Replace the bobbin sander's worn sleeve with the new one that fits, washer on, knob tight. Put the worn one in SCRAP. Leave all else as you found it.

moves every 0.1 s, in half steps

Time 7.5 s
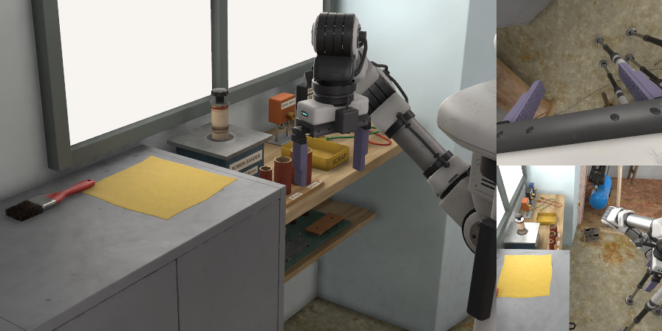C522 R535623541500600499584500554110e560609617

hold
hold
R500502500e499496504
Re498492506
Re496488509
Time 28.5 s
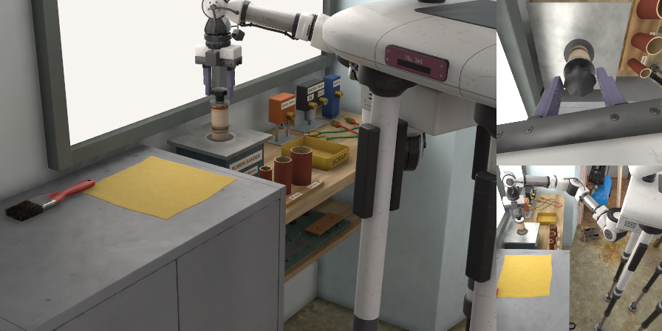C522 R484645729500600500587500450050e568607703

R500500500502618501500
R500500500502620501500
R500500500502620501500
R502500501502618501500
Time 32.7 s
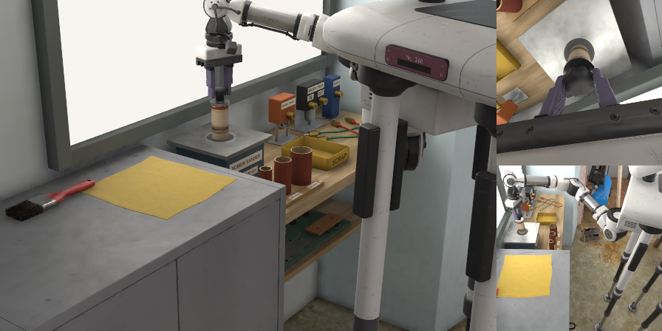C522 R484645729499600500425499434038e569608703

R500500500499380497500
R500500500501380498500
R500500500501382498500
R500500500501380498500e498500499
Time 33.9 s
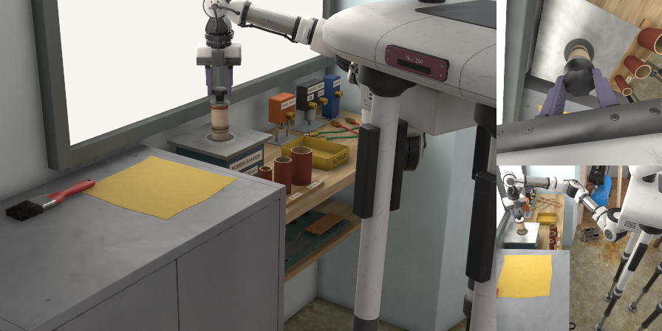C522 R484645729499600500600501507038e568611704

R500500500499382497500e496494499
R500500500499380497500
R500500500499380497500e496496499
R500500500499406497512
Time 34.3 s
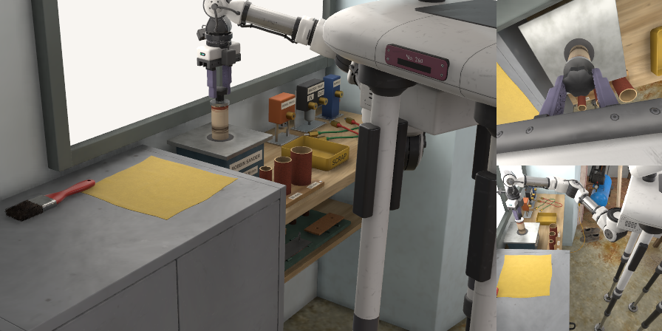C522 R484645729499600500562501578038e568611704

R500500500501450498500
hold
hold
R500500500501500498500
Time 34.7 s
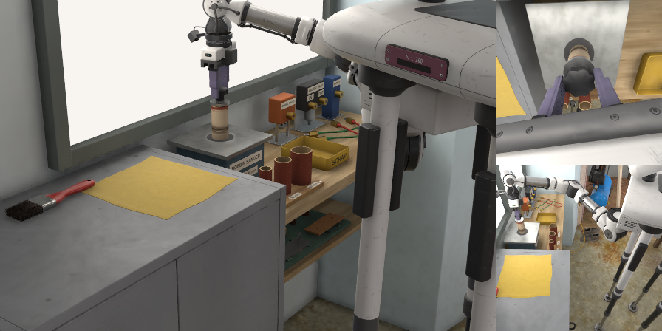C522 R484645729499600500544500590042e567612704

hold
hold
hold
R500500500500546500500
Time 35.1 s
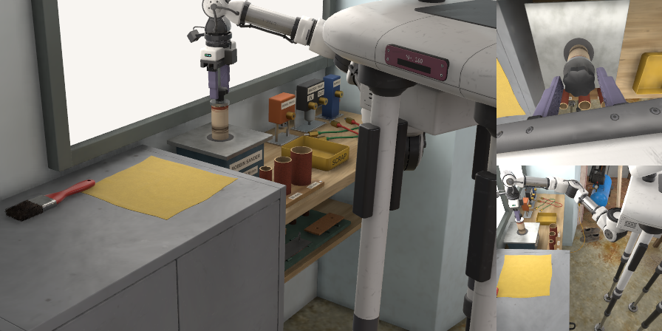C522 R484645729500600500545500589050e567612704

R500500500500592500500
R500500500502618501500
R500500500502618501500
R500500500502618501500
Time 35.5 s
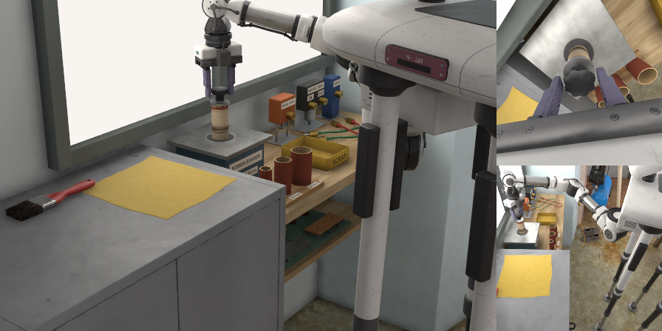C522 R484645729500600500595500530050e568609704

R500500500500618500500
R500500500500620500500
R500498500502620501500
R502500501502620501500
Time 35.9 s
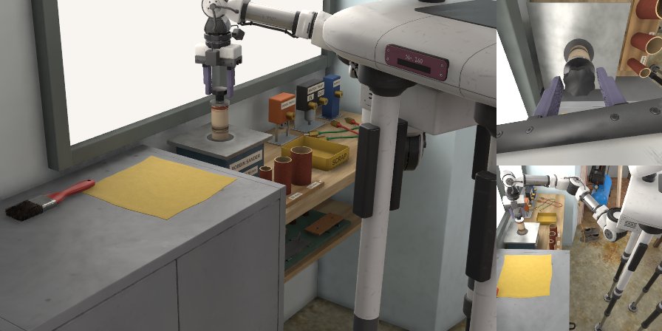C522 R484645729500600500587500450050e568606702

R500500500502618501500e506476490
R500500500502618501500
R500500500502618501500
R502500501502620501500e501490496
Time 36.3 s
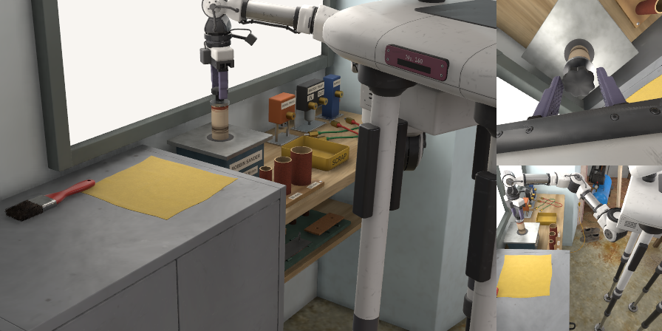C522 R484645729500600500522500402050e568601701

R500500500502620501500e503500499
R500500500501618503500
R500500500502618501500e501498498
R502500501500620500500e500500500
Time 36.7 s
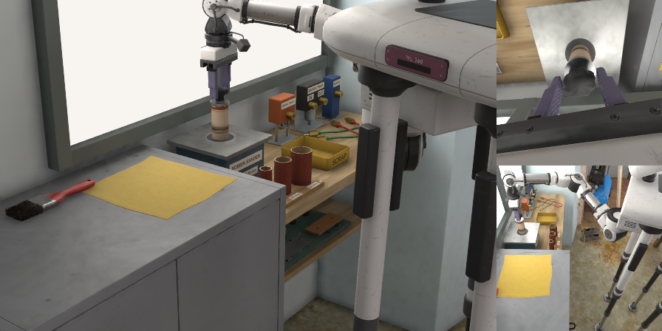C522 R484645729500600500443500418050e569600700

R498500499500620500500
R500500500502618501500e499504502
R500498500502618501500
R502502501500618500500e502502501
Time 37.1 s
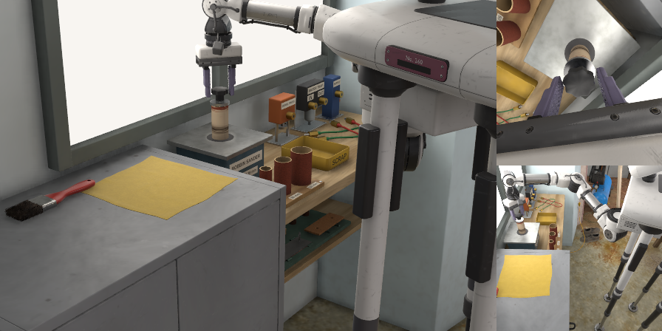C522 R484645729500600500401500486050e569601700

R500500500500620500500e499504502
R499500497502620501500
R500500500502618501500e499494497
R502498501502618501500e499502502
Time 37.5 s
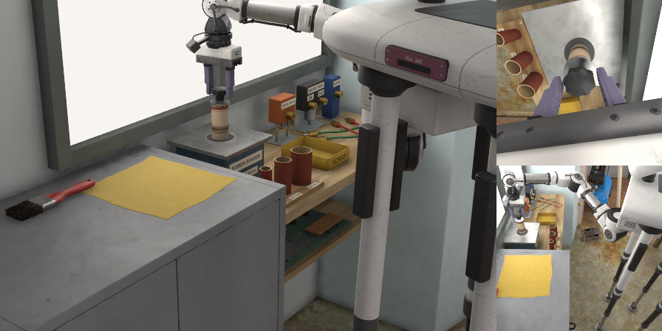C522 R484645729500600500423500564050e569600700

R500500500500618500500
R500502500500620500500
R500500500500612500500
R500500500502574501500
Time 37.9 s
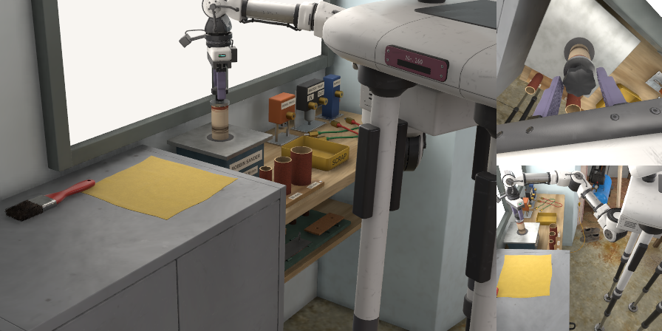C522 R484645729500600500491500600050e568598699

hold
hold
hold
R500500500498500499460
R500500500500500500460
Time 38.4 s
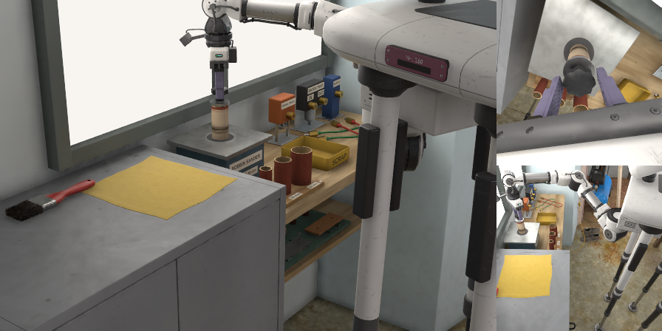C522 R484645729500600500496500600050e568597699

R500500500500500500460
R500498500500500500460
R500498500500500500490
R500498500500500500490
R500498500500492500490
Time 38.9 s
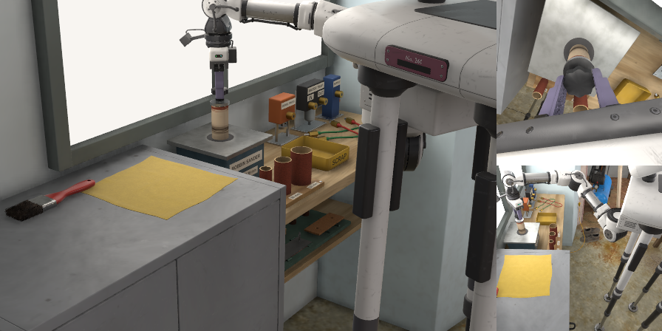C522 R484645729500600500496500600039e568597699

R500498500500454500500
R500498500498412499500
R500498500498386499500
R500498500498382499500
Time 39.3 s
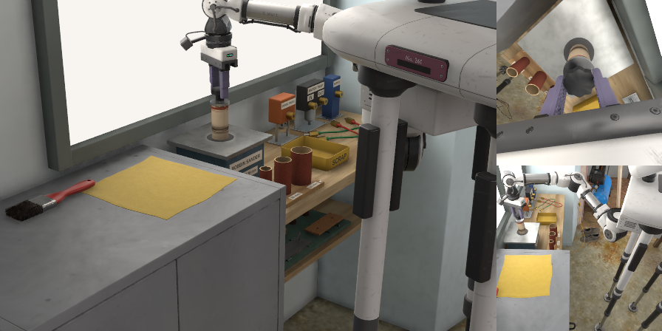C522 R484645729500600501440499580039e569600700

R500498500498380499500
R500498500498380499500
R500498500498382499500
R500498500499382497500
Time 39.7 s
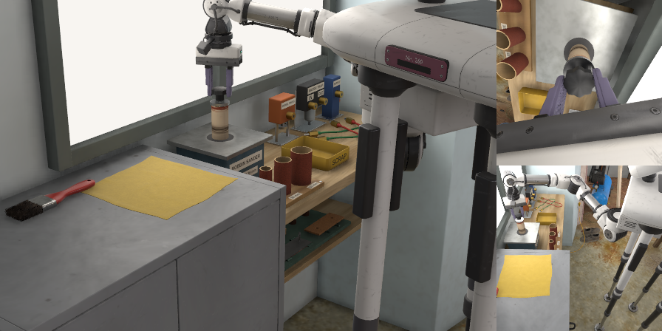C522 R484645729499600501401499510039e569604702

R500498500499382497500e492526510
R500498500499380497500
R500498500499380497500
R500498500499380497500
